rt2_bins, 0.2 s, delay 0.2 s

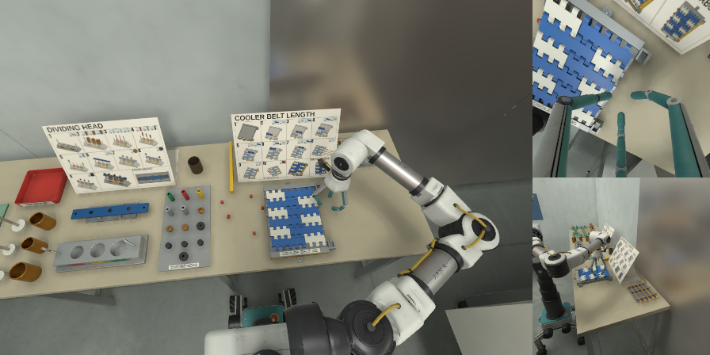R 446 -285 96, -4 0 -100, 3 -100 0, 42, tips 0 -27 200, 24 14 199, -24 14 200. Base. Head -6 60. Camera 68 -16 994, 49 -5 -87, -10 -99 0

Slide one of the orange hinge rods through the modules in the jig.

0 144 114 132 128 126 82 206 128 126 129 131 130 130 125 130 130 128 128 128 128 128
